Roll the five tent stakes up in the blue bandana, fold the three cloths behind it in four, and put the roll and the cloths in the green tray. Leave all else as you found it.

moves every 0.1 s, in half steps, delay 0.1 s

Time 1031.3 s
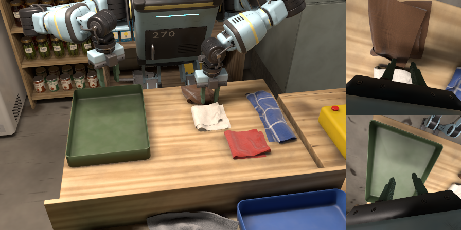C538 R441667512500600500579500561045e375625549 L529697525498600500599502514037e594610553

L500514500
L500512500
L500508500
hold
hold
hold
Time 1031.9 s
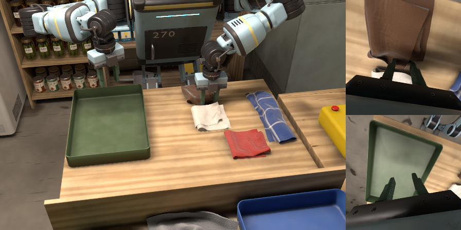C538 R441667512500600500579500561045e375625549 L529700525498600500599502514037e593612552

L500502500500500500496
hold
L500502500500500498495
hold
hold
L502502500500500500496
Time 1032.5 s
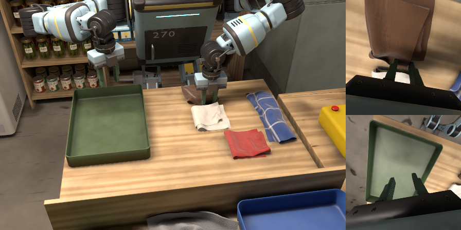C538 R440667512500600500579500561045e375625549 L528700525498600500599502514029e593612552

hold
hold
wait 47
L502502500500500500495
hold
hold
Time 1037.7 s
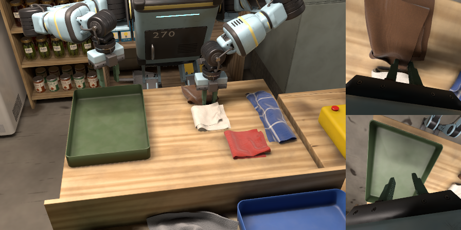C538 R440667512500600500579500561045e375625549 L529700525498600499599502514020e594612553

hold
L500502500500500498495
hold
hold
L500502500502500500495
